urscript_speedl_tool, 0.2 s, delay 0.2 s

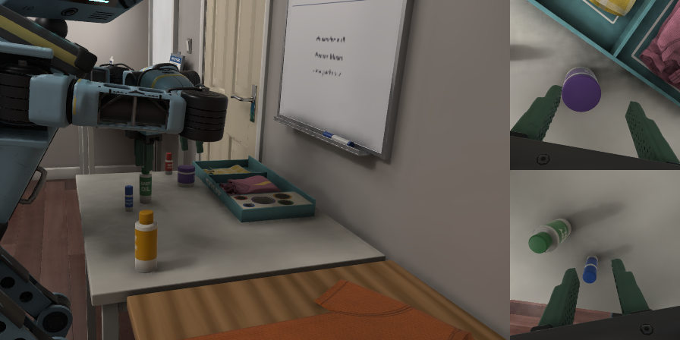R -274 335 1210, 0 100 6, 67 4 -74, 36. L -178 344 1469, 13 99 -2, 68 -11 -72, 71. Base. Camera 1248, 2 26 96, 100 -7 0

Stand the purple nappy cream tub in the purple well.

speedl(in_tool([-0.064, -0.026, 0.020, -0.07, -0.06, 0.56]), a=5) # right
rq_move(171) # right
speedl(in_tool([-0.028, -0.010, 0.010, 0.11, 0.09, 0.59]), a=5) # left
rq_move(84) # left
set_base([0.000, 0.000, 0.00])
